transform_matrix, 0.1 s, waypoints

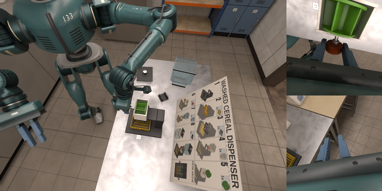R 530 -139 258, 74 7 -67, 9 -100 0, 20. L 474 177 164, -1 -1 -100, 87 -50 0, 39. Base. Camera 746 146 708, -48 19 -86, 36 93 0
right matrix: 0.666 0.090 0.741 0.530 0.060 -0.996 0.067 -0.139 0.744 0.000 -0.669 0.258; gripper: 0.020
left matrix: 0.496 0.868 -0.006 0.474 0.868 -0.496 -0.007 0.177 -0.010 -0.002 -1.000 0.164; gripper: 0.039
base: 0.000 0.000 0.000

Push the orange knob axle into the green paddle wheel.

right matrix: 0.672 0.090 0.735 0.531 0.060 -0.996 0.067 -0.138 0.738 -0.001 -0.675 0.258
left matrix: 0.492 0.871 -0.003 0.481 0.871 -0.492 -0.007 0.191 -0.007 0.001 -1.000 0.164; gripper: 0.029
